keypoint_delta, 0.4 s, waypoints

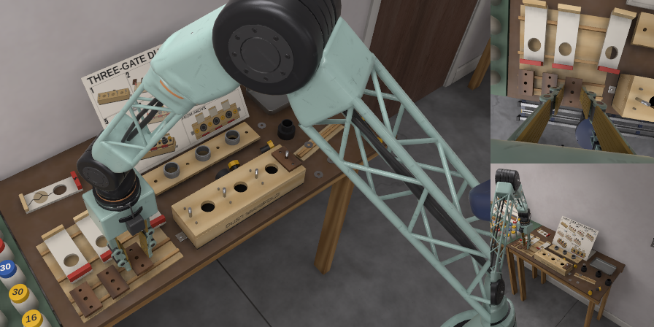R -239 1048 600, -1 100 0, 78 0 63, 43. Camera 1117, 1 77 64, 100 -1 0

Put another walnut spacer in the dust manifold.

R515433513508499504495499494
